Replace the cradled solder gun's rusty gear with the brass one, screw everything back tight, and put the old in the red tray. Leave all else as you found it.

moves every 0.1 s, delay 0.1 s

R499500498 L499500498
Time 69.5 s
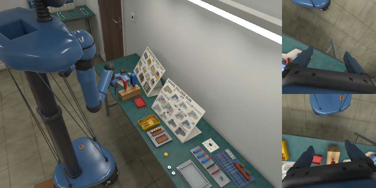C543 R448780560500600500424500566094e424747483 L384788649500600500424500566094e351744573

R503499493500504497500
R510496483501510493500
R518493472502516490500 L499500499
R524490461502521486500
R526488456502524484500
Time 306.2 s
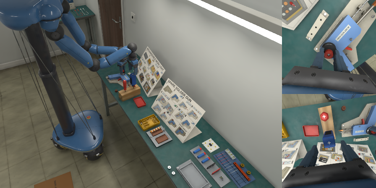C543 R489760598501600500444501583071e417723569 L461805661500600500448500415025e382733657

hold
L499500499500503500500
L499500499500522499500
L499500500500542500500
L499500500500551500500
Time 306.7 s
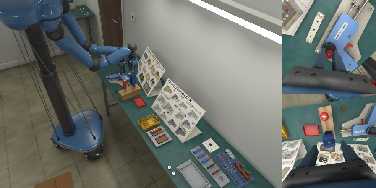C543 R489760598501600500444501583071e417723569 L461805661500600500429500429024e382733657

L499500499500553500500
L499500499500553500500
L499500499500552500500
L499500499500552500500
L499500499500553500500
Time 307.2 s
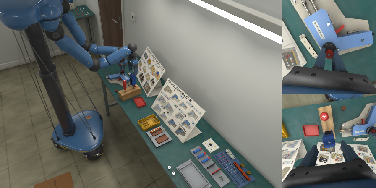C543 R489760598501600500444501583071e417723569 L461806661500600500402500521024e382733657

L499500499500553500500
L499500499500553500500
L499500499500552500500
L499500499500552500500
L499500499500553500500
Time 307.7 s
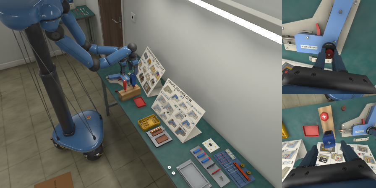C543 R489760598501600500444501583071e417723569 L461806661500600500465500594024e382733657

L499500499500552500500
L499500500500549500500
L499500500500545500500
L499500500500538500500
L499500499500531500500
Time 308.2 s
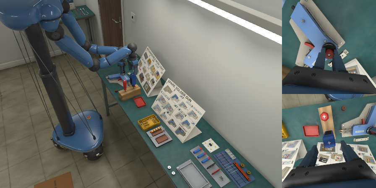C543 R489760598501600500444501583071e417723569 L461806661500600500554500584024e382733657

L499500499500527500500
L499500500500527500500
L499500500500527500500
L499500500500527500500
L499500500500528500500
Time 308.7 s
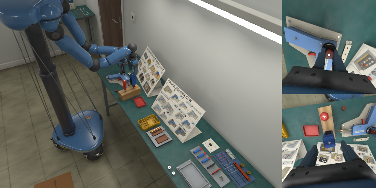C543 R489760598501600500444501583071e417723569 L461806661500600500588500547024e382733657

L499500499500529500500
L499500499500528500500
L499500499500528500500
L499499499500528500500
L499499499500529500500
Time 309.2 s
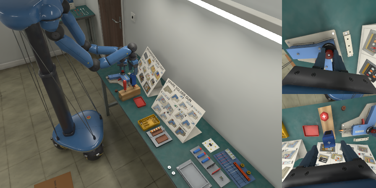C543 R489760598501600500444501583071e417723569 L461806661501600500600499497024e382733657

L499499499500529500500
L499500499500526500500
L499500500500516500500
L499499500500506500500
hold
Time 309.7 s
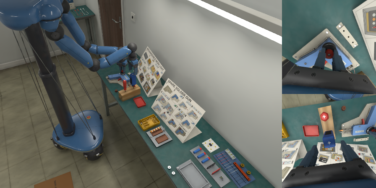C543 R489760598501600500444501583071e417723569 L461806660500600500591500459024e382733657

hold
R490500505500504497467 L499499500500501500512
R479500510500509493500 L499498500
R468501513501511491500 L499492500
R460502515504510491500 L499485500
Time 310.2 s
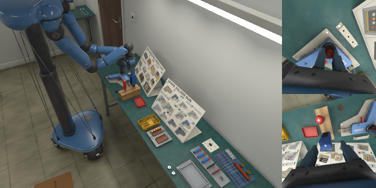C543 R483760601508600500452504588071e412726569 L461805660500600500591500459024e381733657

R456506514507508493500 L499477500
R457512512509505495500 L497474501
R463523510509503496500 L491476508
R471533509508501497500 L482480515
R479540506506501497500 L475482519
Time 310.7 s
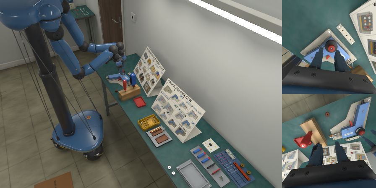C543 R461768608520597512463496593038e388736561 L457793663501600500591499458036e378734657

R485544504504502496500 L474483521
R490545502502502495500 L479487517
R493546499500501494500 L485491511
R494546495499501493500 L492496506
R494544494499500493500
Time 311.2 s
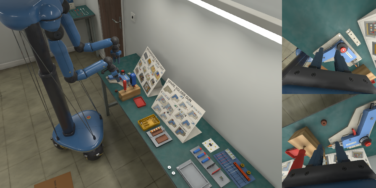C543 R455790609528595515465495593038e375738553 L447786671501600500591499458036e368737658

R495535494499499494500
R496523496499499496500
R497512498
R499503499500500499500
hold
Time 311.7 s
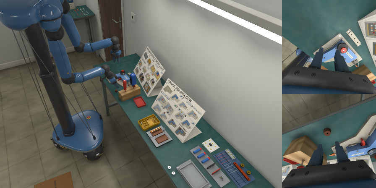C543 R452807607536592514464500593038e370738549 L446786671500600500591500458036e368737658

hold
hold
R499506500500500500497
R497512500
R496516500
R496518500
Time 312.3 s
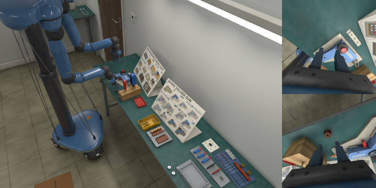C543 R452809607536592514464500593038e370738549 L446786671500600500591500458036e368737658

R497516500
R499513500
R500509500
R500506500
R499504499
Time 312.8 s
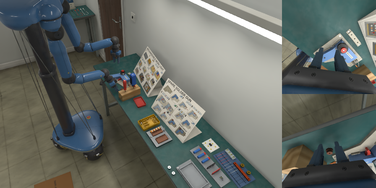C543 R451817607536592514464500593035e371738550 L446786671500600500591500458036e368737658

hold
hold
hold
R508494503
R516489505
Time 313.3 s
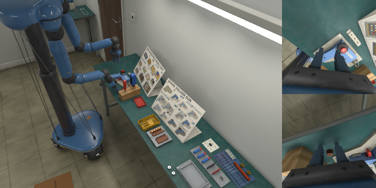C543 R451818607536592514464500593035e371738550 L446786671500600500591500458036e368737658

R519490506
R519495506
R519498507
R518501506
R512504503
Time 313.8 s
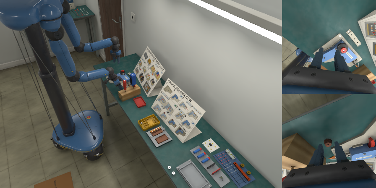C543 R461815610536592514464500593035e378738555 L446786671500600500591500458036e368737658

R506506502
R501507501
R500506500
hold
hold
